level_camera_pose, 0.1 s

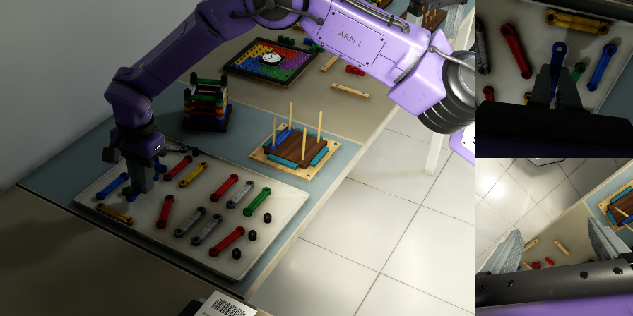R 386 581 1132, 0 100 0, -88 0 -48, 94. L -185 792 929, 0 100 0, -84 0 54, 14. Base. Camera 1622, 0 62 79, 100 0 0
R597645533500600500412500452094 L454698482500600500416500554014 B500500500

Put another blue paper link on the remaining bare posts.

L464685487500600500416500554010
